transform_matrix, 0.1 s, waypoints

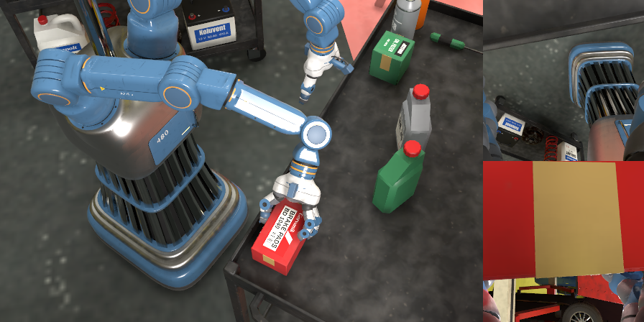R 657 -111 922, 18 -75 -64, 98 19 5, 79, tips 0 -54 116, 16 52 118, -15 44 118. L 502 257 967, 0 0 -100, 0 -100 0, 115, tips 0 72 116, 15 -71 117, -15 -71 117. Camera 1012 -610 2155, -37 39 -84, 79 60 -7
right matrix: -0.082 0.980 0.181 0.657 0.635 0.191 -0.749 -0.111 -0.769 0.054 -0.638 0.922; gripper: 0.079; thumb: 0.000 -0.054 0.116; index: 0.016 0.052 0.118; middle: -0.015 0.044 0.118
left matrix: 1.000 0.000 -0.002 0.502 0.000 -1.000 0.000 0.257 -0.002 0.000 -1.000 0.967; gripper: 0.115; thumb: 0.000 0.072 0.116; index: 0.015 -0.071 0.117; middle: -0.015 -0.071 0.117

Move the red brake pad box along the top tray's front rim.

right matrix: -0.073 0.979 0.188 0.656 0.624 0.192 -0.757 -0.112 -0.778 0.062 -0.625 0.914; gripper: 0.064; thumb: 0.000 -0.031 0.114; index: 0.006 0.027 0.114; middle: -0.011 0.028 0.114
left matrix: 1.000 0.000 0.000 0.502 0.000 -1.000 0.000 0.257 0.000 0.000 -1.000 0.967
